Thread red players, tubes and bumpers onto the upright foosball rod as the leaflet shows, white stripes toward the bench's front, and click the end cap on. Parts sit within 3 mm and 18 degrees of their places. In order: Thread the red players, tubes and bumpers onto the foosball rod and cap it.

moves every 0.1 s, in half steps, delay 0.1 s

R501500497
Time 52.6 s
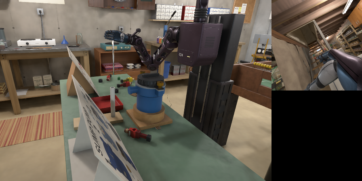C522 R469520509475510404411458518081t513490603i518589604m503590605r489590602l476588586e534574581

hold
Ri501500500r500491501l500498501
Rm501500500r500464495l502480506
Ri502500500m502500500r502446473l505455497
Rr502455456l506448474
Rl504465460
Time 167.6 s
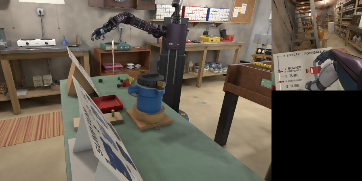C522 R433530574501568427400500499056t513505604i520573605m505574605r492534555l482533550e479494670

B533509498
B540511497
B547513497
B552515496
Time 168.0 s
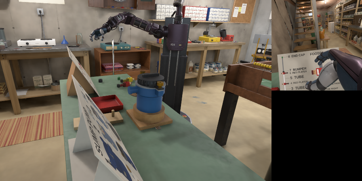C522 R434530562501568427400500499056t513505604i520573605m505574605r492534555l482533550e481494657

B557516496
B562518496
B566519495
B568519495
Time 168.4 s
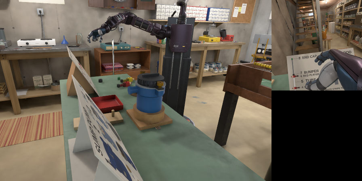C522 R435530539500568427400500500056t513505604i520573605m505574605r492534555l482533550e483494634

B569519495
B571520495
B571520495
B570520495
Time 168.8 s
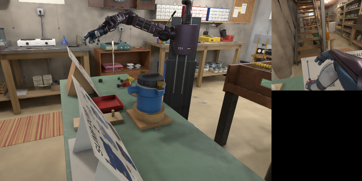C522 R436530511499568427400500502056t513505604i520573605m505574605r492534555l482533550e485494605

B567519496
B565518496
B561517496
B556516496
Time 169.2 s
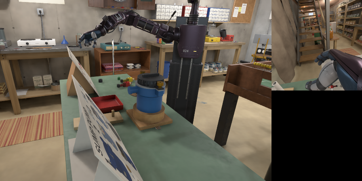C522 R436530483498568427400500503056t513505604i520573605m505574605r492534555l482533550e487494577

B550514496
B544512497
B538511497
B532509498
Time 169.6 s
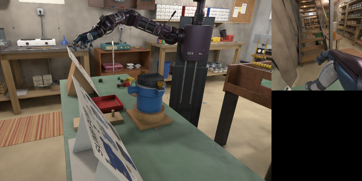C522 R436530462497568427400500504056t513505604i520573605m505574605r492534555l482533550e488494556

B523507498
B516505499
hold
hold
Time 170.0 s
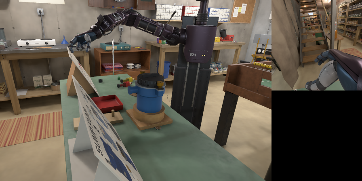C522 R436530452497568427400500505056t513505604i520573605m505574605r492534555l482533550e489494545

hold
hold
hold
R509516507498500501500
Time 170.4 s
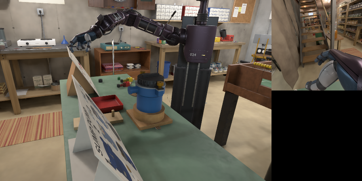C522 R436530452497568427400500505056t513505604i520573605m505574605r492534555l482533550e489494545

R515536522496498501500
R523562536494496500500
R529580540491494499500
R536594531489492500500e482650563
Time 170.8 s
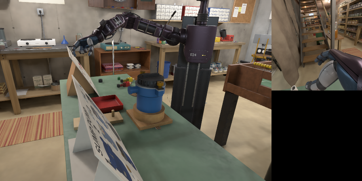C522 R439537456497566425400500504056t513505604i520573605m505574605r492534555l482533550e487500551

R537598517487490501500
R533598497487490499500e511666522
R523592478487492499500e517620493
R512578450489492500500e518598458
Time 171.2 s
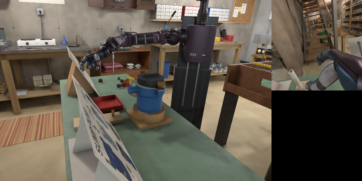C522 R445556460502560420400500498056t513505604i520573605m505574605r492534555l482533550e486532561

R501566426494494500500e521594429
R485558420498496501500
R472558425502498499500
R468562448504500500500
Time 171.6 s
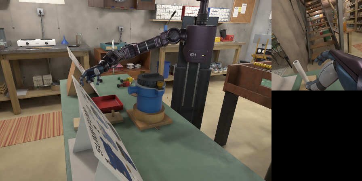C522 R446570447506556417400500493056t513505604i520573605m505574605r492534555l482533550e490550548

R473560470507502501500
R481550486
R490534491503504501500
R498516494
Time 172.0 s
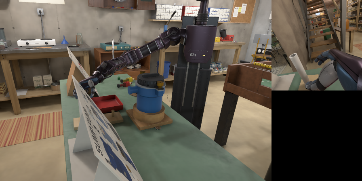C522 R441582438506559420400500493056t513505604i520573605m505574605r492534555l482533550e493555535

hold
hold
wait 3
R501498504
R502498506
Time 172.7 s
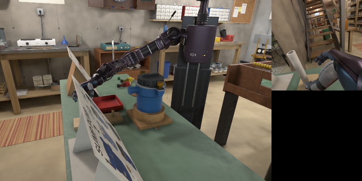C522 R440584438505559420400500494056t513505604i520573605m505574605r492534555l482533550e494556534

hold
hold
hold
R504508483t500506500i499493500m500495500
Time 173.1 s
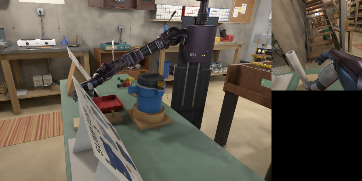C522 R440584438505559420400500494056t513505604i520573605m505574605r492534555l482533550e494556534

R506520465
R506526450t500506500
R507528448t500505500i500495500m500495500
R506522457t500504500i500495500
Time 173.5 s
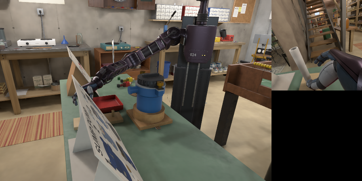C522 R440587432505559420400500494045t513510604i520567605m505569605r492534555l482533550e497557527

R504516468t500504500m500495500
R502506484t500504500i500496500m500496500
R502500495t500504500i500496500m500496500
Rt500504500m500496500
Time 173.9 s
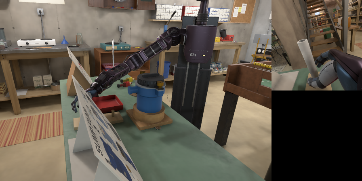C522 R441591425505559420400500494036t513515604i520562605m505564605r492534555l482533550e501557517

Rt500504500i500496500m501496500
Rt500504500i500497500m501496500
Rt500504500i500496500m500496500
Rt500504500i500497500m500496500
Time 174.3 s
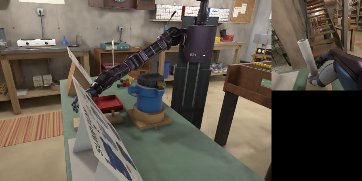C522 R441591425505559420400500494027t513519604i520558605m506559605r492534555l482533550e501557517

Rt499504500i500497500m500496500
Rt499504500i500497500m500496500
Rt500504500i500496500m500496500
Rt500499500m500495500
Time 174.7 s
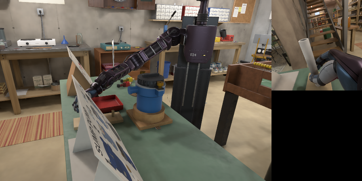C522 R441591425505559420400500494019t513523604i520554605m505555605r492534555l482533550e501557517

R503496501t500503499i500500499m500499500
R503480501t501508498i500499499m500498499r500500499l500500499
R503462501t501514496i500498499m500497498r500500497l500500498
R503448503i499496499l501500498
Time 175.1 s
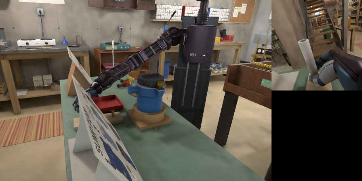C522 R441590425505559420400500494018t513523604i520553605m506553605r492534555l482533550e500557517

R503440503i499494499m499494498l501500498
R503436503r500500498l501501498
R502430506500498500500r500500498l500500498
R505416513502494499500m500494497r500500498l500500498
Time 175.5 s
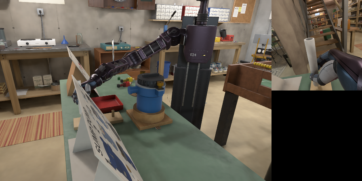C522 R441579425505559420400500494015t513526604i520553605m505554605r492534552l483533547e497554520

R510402524502488499500
R517392532504482500500r500500498l500500498
R524392533507476501500e472454537
R530392533510474503500e476452531
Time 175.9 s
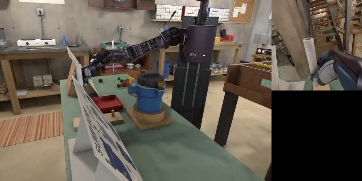C522 R442561429510561421401500487015t513525604i520553605m505553605r492534550l482533545e492546527

R537394533510472503500m500495498r499501499l500501499e481454527
R539398538509474501500
R541398544507478501500
R540402551507482501500
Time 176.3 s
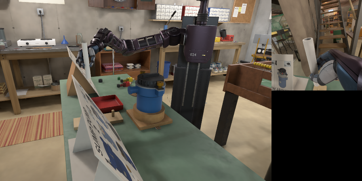C522 R449541436522566428405500470015t513525604i520553605m505553605r492534548l482534544e487537533

R540408553505486502500r500501499l500501499
R537422550505488502500
R534436542
R530456527503494501500
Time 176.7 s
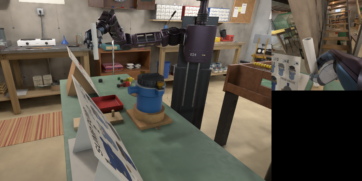C522 R457523446528569433408500461015t513525604i520553605m505553605r491535547l482535543e485529540

R526474511
R516488502
R508496499
hold
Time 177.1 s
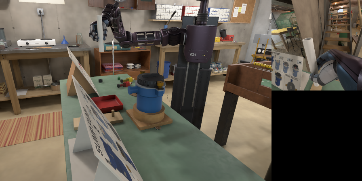C522 R461517450529570435409500459015t513525604i520553605m505553605r491535547l482535543e485527542

hold
hold
hold
R504498499
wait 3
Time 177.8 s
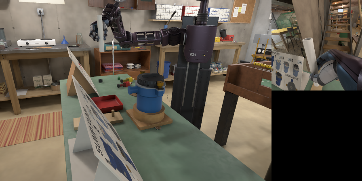C522 R461517450529570435409500459015t513525604i520553605m505553605r491535547l482535543e485527541

Rt500510497r500501499
B498499495
B495499486
B491498475
B488497465
